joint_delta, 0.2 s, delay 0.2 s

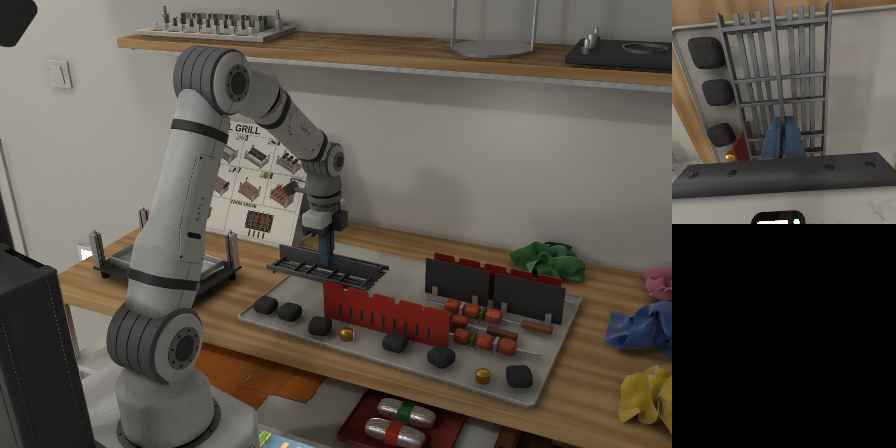R joints -7 23 109 0 48 -92, 546 58 961, 0 0 -100, 99 16 0, 4. Torso joints 480. Base. Camera -457 -775 1638, 71 57 -42, 61 -79 -3

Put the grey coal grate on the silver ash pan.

R414434476500590594496 B500500500
